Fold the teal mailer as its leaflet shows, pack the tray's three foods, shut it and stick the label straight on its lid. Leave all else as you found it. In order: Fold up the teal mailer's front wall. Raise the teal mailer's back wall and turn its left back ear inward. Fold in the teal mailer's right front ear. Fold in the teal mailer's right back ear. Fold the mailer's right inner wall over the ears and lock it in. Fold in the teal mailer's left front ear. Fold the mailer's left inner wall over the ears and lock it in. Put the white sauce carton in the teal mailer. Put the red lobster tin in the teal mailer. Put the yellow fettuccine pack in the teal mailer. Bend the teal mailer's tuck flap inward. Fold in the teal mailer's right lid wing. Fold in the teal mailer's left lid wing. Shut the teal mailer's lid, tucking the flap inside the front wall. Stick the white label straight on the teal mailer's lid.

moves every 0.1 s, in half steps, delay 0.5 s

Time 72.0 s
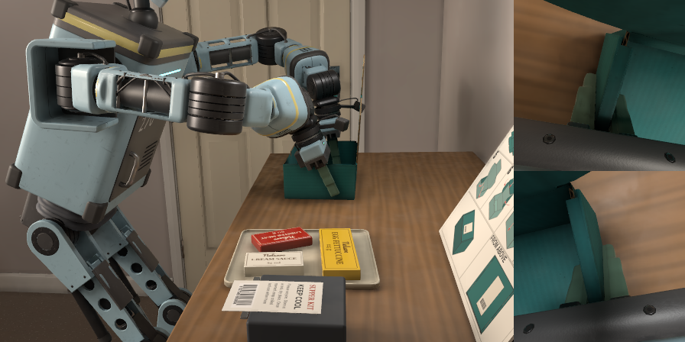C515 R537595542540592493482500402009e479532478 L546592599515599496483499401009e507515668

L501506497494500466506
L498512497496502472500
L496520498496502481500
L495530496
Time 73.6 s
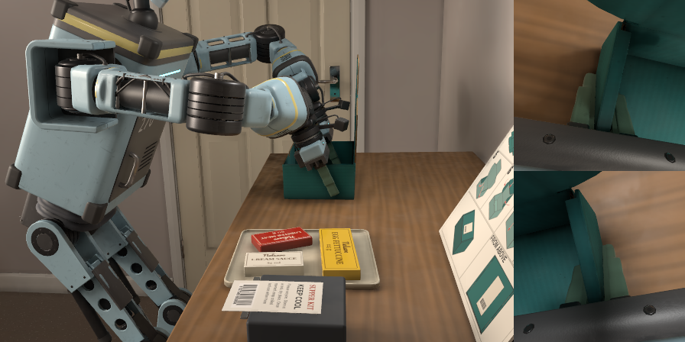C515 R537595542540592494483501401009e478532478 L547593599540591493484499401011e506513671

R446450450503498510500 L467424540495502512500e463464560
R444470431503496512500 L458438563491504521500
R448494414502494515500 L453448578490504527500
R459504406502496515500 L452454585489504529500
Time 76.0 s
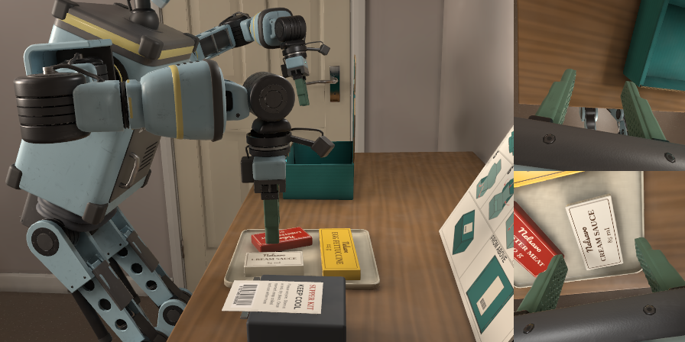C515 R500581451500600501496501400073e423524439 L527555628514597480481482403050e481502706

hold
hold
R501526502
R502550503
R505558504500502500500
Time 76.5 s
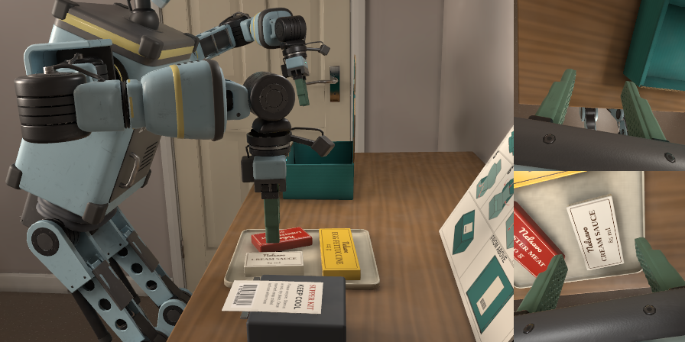C515 R500581452500600500496500400073e423524439 L527555628514597480481482403050e481502706

R504552502
R503546501
R500538500
R500522500
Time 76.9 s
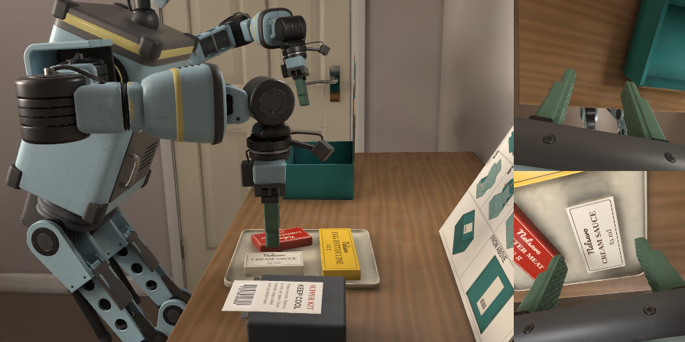C515 R500584452500600500496500400073e423524439 L527555628514597480481482403050e481502706

hold
hold
hold
hold
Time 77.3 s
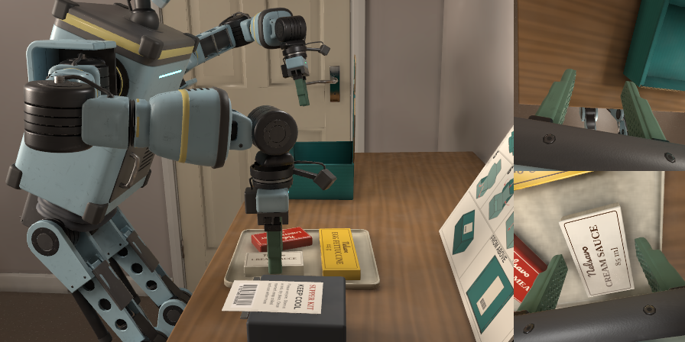C515 R501595452500600500495500400073e425527440 L527555628514597480481482403050e481502706

R500500500500500500496
hold
R500500500500500500496
R500500500500500500496
R500500500500500500496
R500500500500500500496
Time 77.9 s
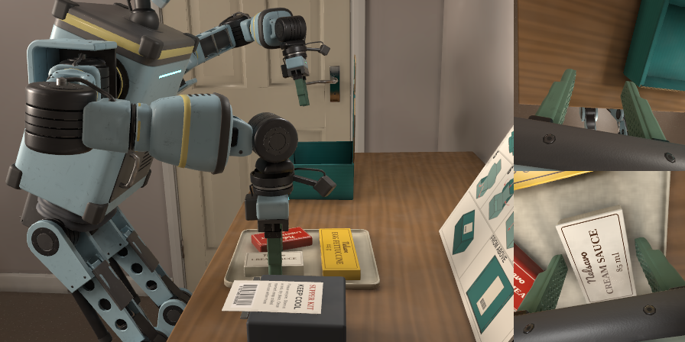C515 R501597452500600500495500400073e425528440 L527555628514597480481482403050e481502706

R500500500500500500496
R500500500500500500496
R500500500500500500496
R500500500500500500496
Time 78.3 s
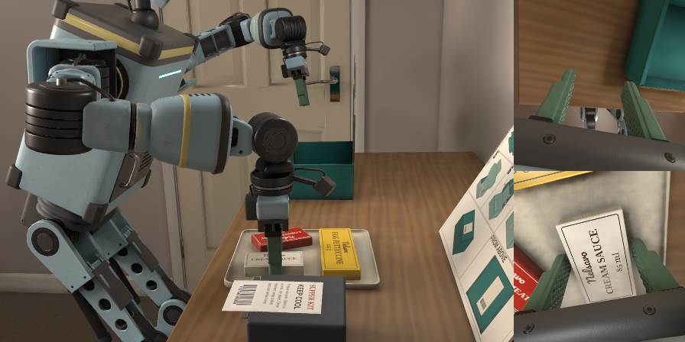C515 R501597452500600500495500400063e425528440 L527555628514597480481482403050e481502706

hold
R500500500500500500496
hold
hold
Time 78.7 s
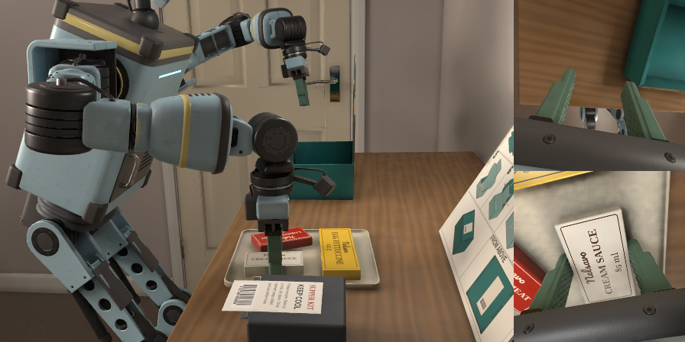C515 R501597452500600500495500400056e425528440 L527555628514597480481482403050e481502706

R500500500500500500506
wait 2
R502472511
R504442523
R512428544e515476503
R517430562500502500500
R520438579500504500500
R522450589
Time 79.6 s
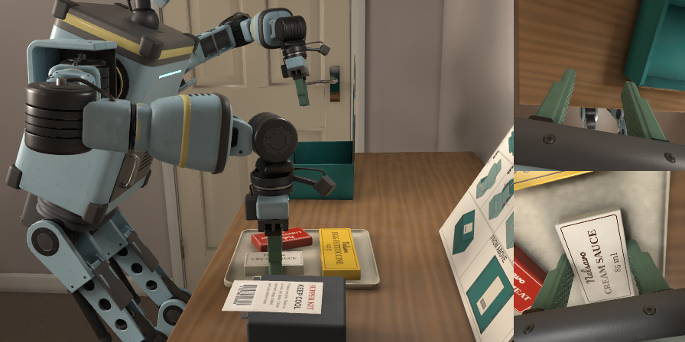C515 R501596453500600500495500400055e425528440 L527555628514597480481482403050e481502706

R526466596500502500500
R526478601500502500500
R525486603
R525488603500502500500e567488533
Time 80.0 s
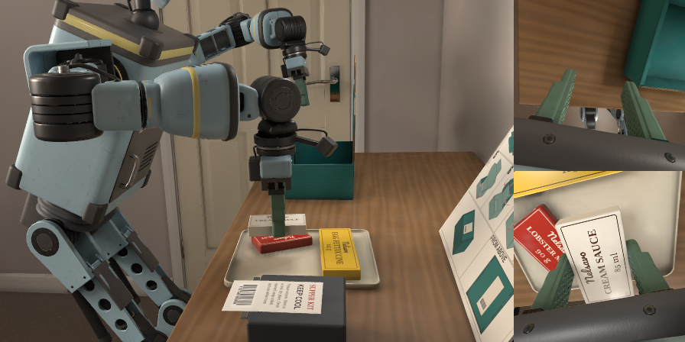C515 R503581463500600500494500400055e428524440 L527555628514597480481482403050e481502706

R526488605500504500500e571486540
R528488604e573488546
R528488604503502501500e570488549
R528488604502502499500
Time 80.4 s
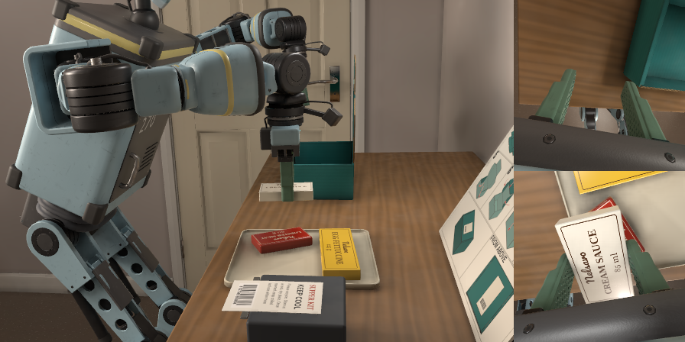C515 R509575484500600500492500400055e440522444 L527555628514597480481482403050e481502706

R525488603500502500500
R527488602500502500500
R528492604502502499500
R528496604502502499500
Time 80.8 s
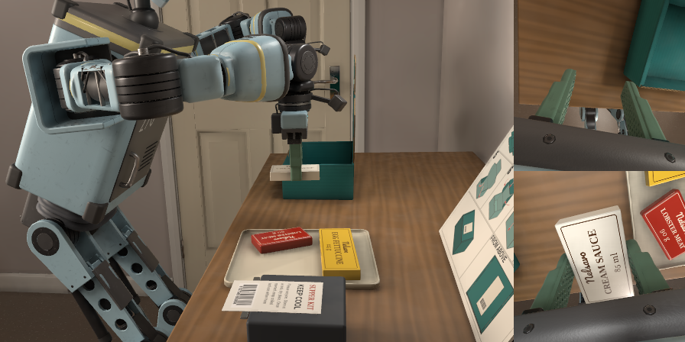C515 R514572507500600499490499400055e455520453 L527555628514597480481482403050e481502706

R530500603500502500500
R530504603500502500500e552496590
R531506605502504499500e544492592
R531504602e538498594
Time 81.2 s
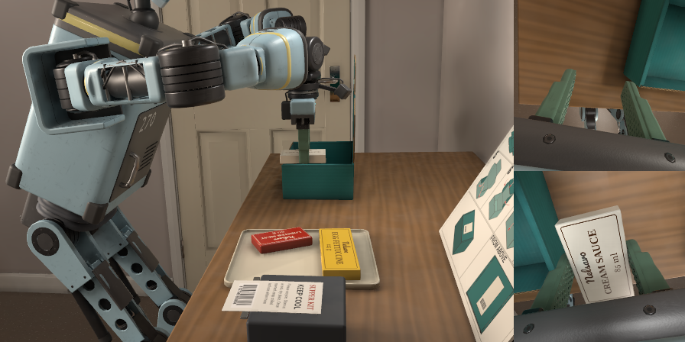C515 R520570529500600500489500401055e470518466 L527555628514597480481482403050e481502706

R530504603
R530508603500502500500
R532504604499504498500
R528506597
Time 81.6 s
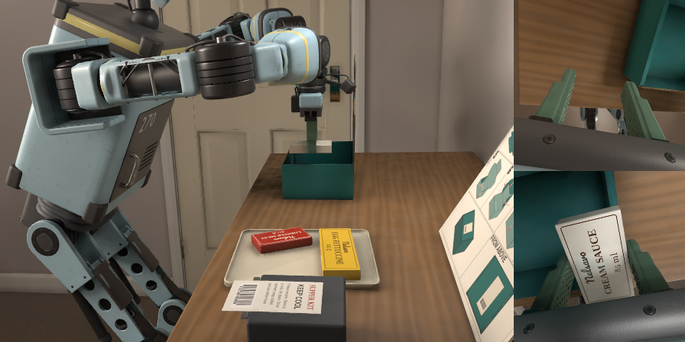C515 R526570552499600500487500401055e482517485 L527555628514597480481482403050e481502706

R518504559
hold
hold
hold
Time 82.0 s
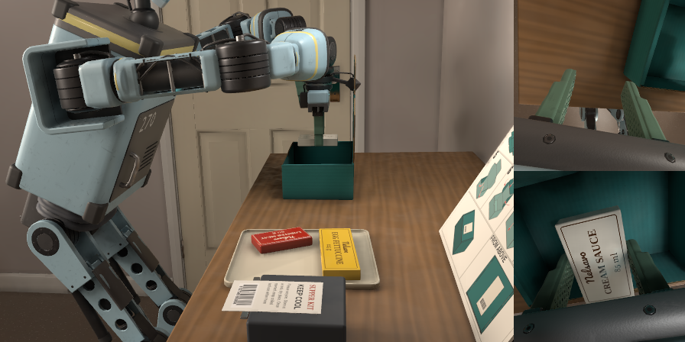C515 R532571575499600500485500401055e490517506 L527555628514597480481482403050e481502706

R498500501
hold
R500516500
R498548497
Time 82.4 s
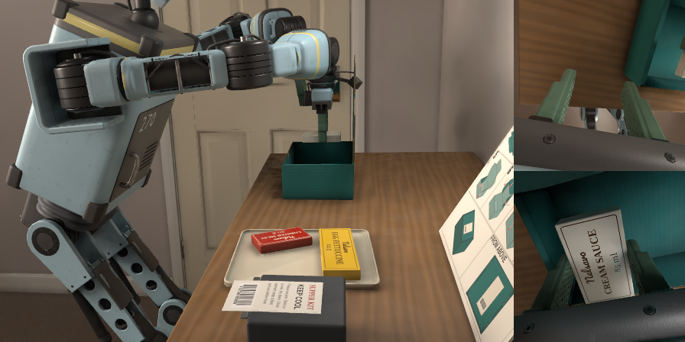C515 R535572585500600500484500401055e491518522 L527555628514597480481482403050e481502706

R498572497
R498576497
R496568498
R496558498
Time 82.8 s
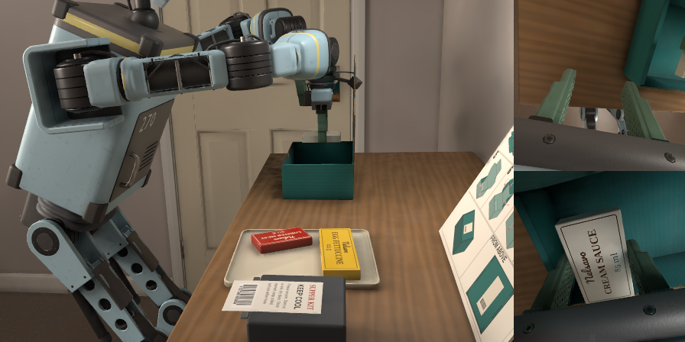C515 R535572585500600500484500401055e491518521 L527555628514597479481482403050e481502706

R499548498
R502536499
R500522500
R498510501
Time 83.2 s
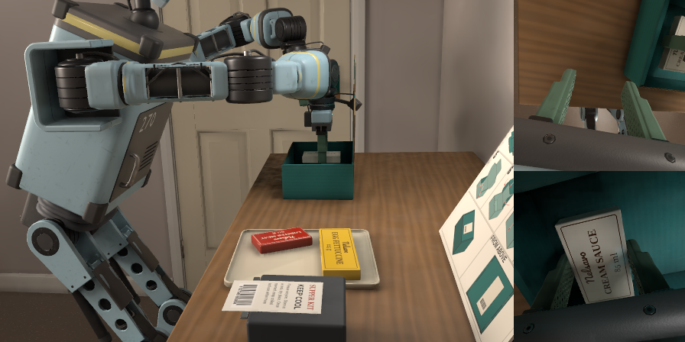C515 R535587585500600500484500401055e491525521 L527555628514597480481482403050e481502706

hold
hold
R500500500
hold
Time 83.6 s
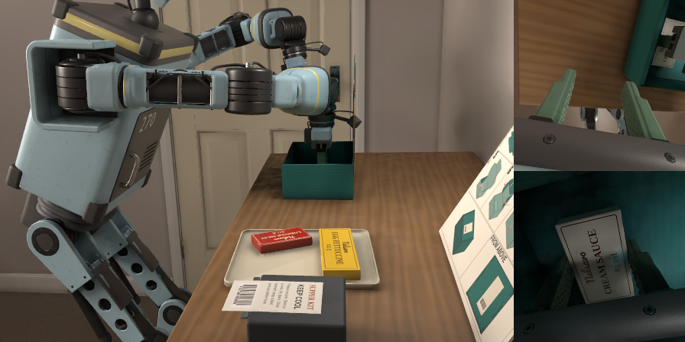C515 R534597584500600500484500401055e491531521 L527555628514597480481482403050e481502706

hold
hold
R500500500500500500514
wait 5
R500456500500500500506
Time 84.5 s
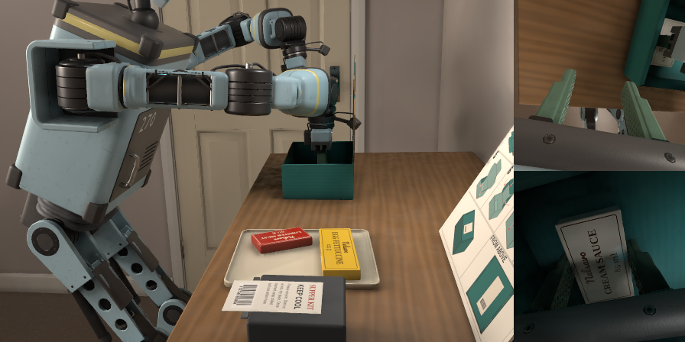C515 R534597584500600500484500401058e491531521 L527555628514597480481482403050e481502706

R500412500
R498398497
R495412491501502502500
R494436478501514502500
R489462465500528500500
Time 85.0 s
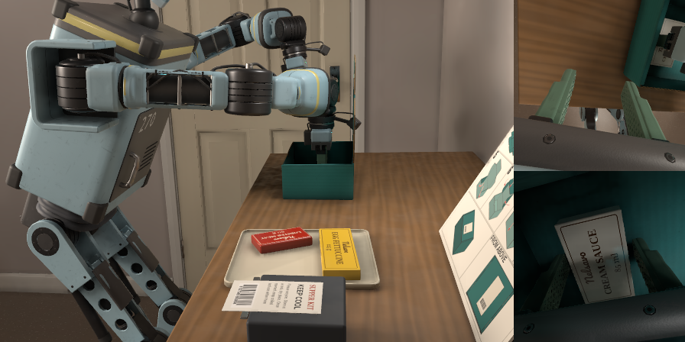C515 R534596584500600500484500401069e491531521 L527555628514597480481482403050e481502706

R487482454500536500500
R485492451500538500500
R484496449500538500500
R486496448500538500500
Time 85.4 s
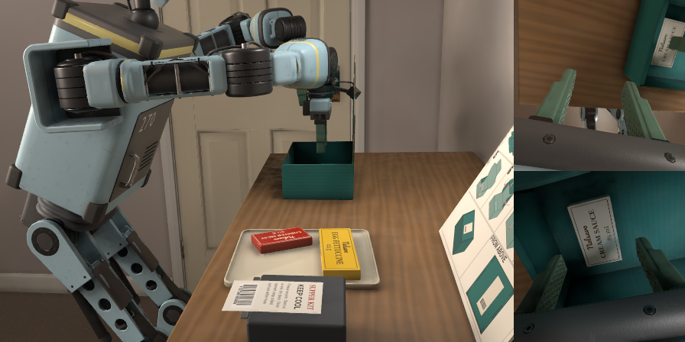C515 R534576583500600500482500402075e491521518 L527555628514597479481482403050e481502706

R486496448501536502500
R484496449501536502500
R484498449500536500500
R486496448500538500500
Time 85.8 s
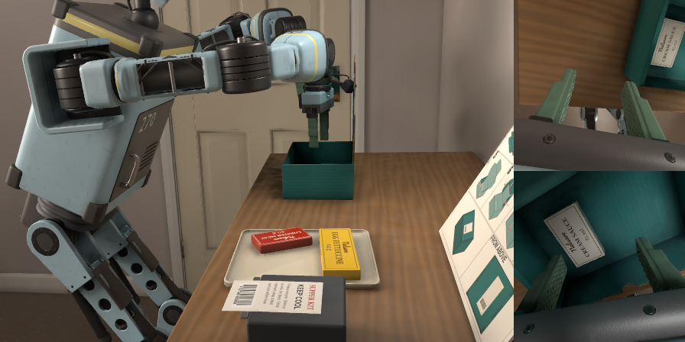C515 R531572573500600500457500410075e490518509 L527555628514597479481482403050e481502706

R486496448498538501500
R484496449498536501500
R483498447500536500500
R485496446500538500500
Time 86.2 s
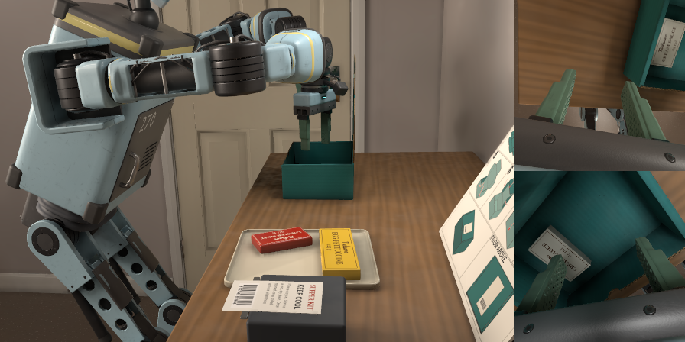C515 R528571562500600501434500425075e487518497 L527555628514597479481482403050e481502706

R486496448500538500500e475490457
R484496449500536500500
R484496449501536502500
R486496448501538502500
